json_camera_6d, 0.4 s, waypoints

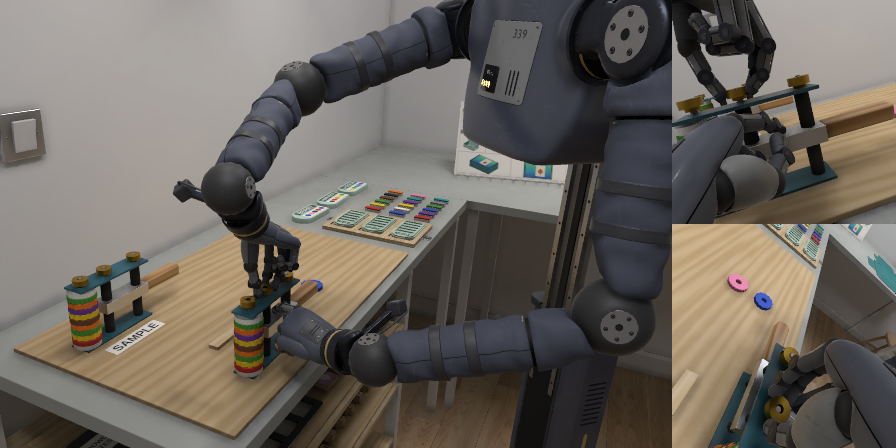R -118 101 944, -4 94 35, 49 -28 82, 20, tips 15 29 125, 24 62 126, 6 65 126, -10 40 66, -22 39 60. L -66 200 982, -26 45 86, 75 65 -11, 0, tips 33 -78 94, 29 -110 121, 6 -40 64, -10 -37 59, -22 -38 54. Camera 1423, 4 -94 -35
{"right": {"position": [-0.118, 0.101, 0.944], "rotation": [-0.871, -0.207, 0.446, 0.489, -0.284, 0.825], "gripper": 0.020, "thumb": [0.015, 0.029, 0.125], "index": [0.024, 0.062, 0.126], "middle": [0.006, 0.065, 0.126], "ring": [-0.010, 0.040, 0.066], "little": [-0.022, 0.039, 0.060]}, "left": {"position": [-0.066, 0.200, 0.982], "rotation": [0.607, -0.612, 0.507, 0.749, 0.653, -0.110], "gripper": 0.000, "thumb": [0.033, -0.078, 0.094], "index": [0.029, -0.110, 0.121], "middle": [0.006, -0.040, 0.064], "ring": [-0.010, -0.037, 0.059], "little": [-0.022, -0.038, 0.054]}}

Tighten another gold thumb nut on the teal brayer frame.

{"right": {"position": [-0.120, 0.102, 0.944], "rotation": [-0.510, -0.320, 0.798, 0.859, -0.137, 0.494], "gripper": 0.003, "thumb": [0.016, 0.041, 0.122], "index": [0.023, 0.058, 0.125], "middle": [0.006, 0.058, 0.124], "ring": [-0.010, 0.040, 0.063], "little": [-0.021, 0.039, 0.057]}, "left": {"position": [-0.065, 0.213, 0.984], "rotation": [0.598, -0.617, 0.512, 0.766, 0.627, -0.138], "gripper": 0.000, "thumb": [0.033, -0.078, 0.094], "index": [0.022, -0.084, 0.125], "middle": [0.006, -0.040, 0.064], "ring": [-0.010, -0.037, 0.059], "little": [-0.022, -0.037, 0.055]}}
